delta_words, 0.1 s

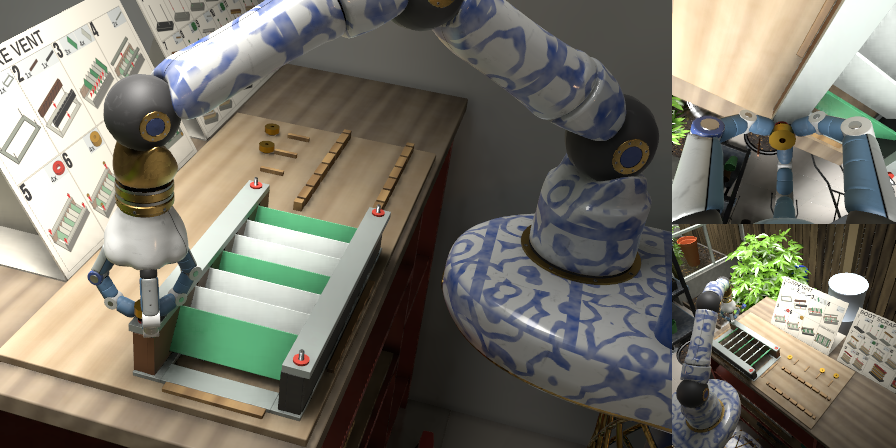R -153 624 809, 1 100 0, 96 -1 -29, 20, tips 0 -20 132, 15 9 132, -14 9 132. Camera 707, 5 51 86, 100 -9 0

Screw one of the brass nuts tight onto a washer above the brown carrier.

R left 1 up 1 cw 30 close 16t500508495i490494493m509493493
